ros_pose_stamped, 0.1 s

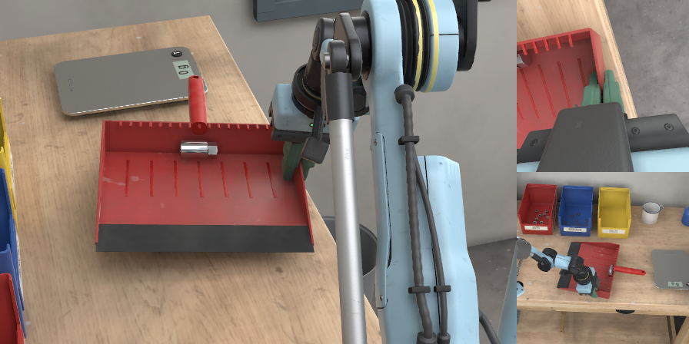R 322 -431 40, 30 -14 -94, -80 -58 -17, 7. Camera -83 372 656, 41 -71 -57, -87 -49 -1
pose: {position: {x: 0.3218, y: -0.4310, z: 0.0403}, orientation: {x: -0.874, y: 0.457, z: -0.166, w: 0.008}}
gripper: {position: 0.0074}

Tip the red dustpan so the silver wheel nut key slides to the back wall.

pose: {position: {x: 0.3221, y: -0.4308, z: 0.0406}, orientation: {x: -0.873, y: 0.457, z: -0.167, w: 0.012}}
gripper: {position: 0.0000}
